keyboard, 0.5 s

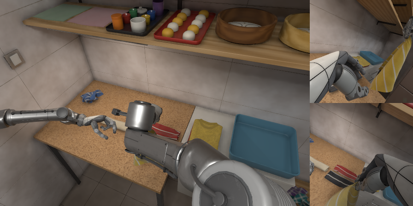R -62 588 485, -15 98 10, 41 -3 91, 0, tips 17 42 136, 26 53 135, 8 50 134, -11 46 60. L -271 768 583, 62 52 -59, -74 12 -66, 32, tips 15 -26 134, 25 -75 136, 7 -75 135, -11 -43 71. Base. Camera 1806, -4 69 72, 100 5 0

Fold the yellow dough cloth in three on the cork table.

L> d3 f17 s4 k10 q17 l6 x1
